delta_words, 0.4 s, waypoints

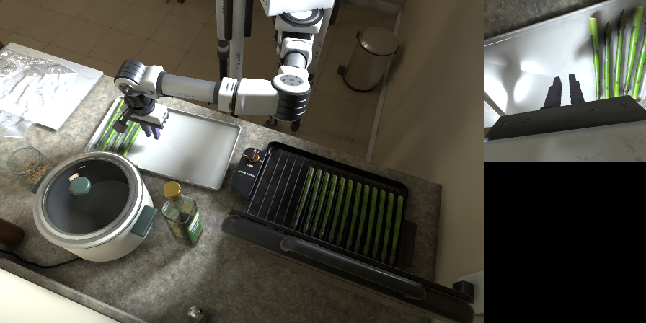R -234 791 535, 0 100 0, -96 1 29, 16. Base. Camera 1756, 3 87 49, 100 -3 0

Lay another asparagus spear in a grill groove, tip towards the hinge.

R left 62 down 16 away 32 tipleft 1 B500500500
